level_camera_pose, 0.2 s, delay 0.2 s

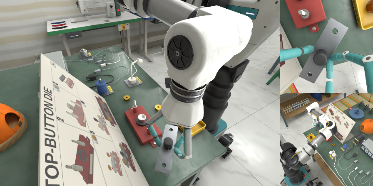R 83 375 199, 0 100 0, 94 0 -34, 26, tips 0 -36 199, 5 11 194, -4 11 194. Base. Camera 444, -1 65 76, 100 2 0
R521594300500600500594500466026t500500500i500500500m500500500 B500500500

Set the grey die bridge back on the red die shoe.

R509580319500600500600500508029t500550481i491466488m508465488
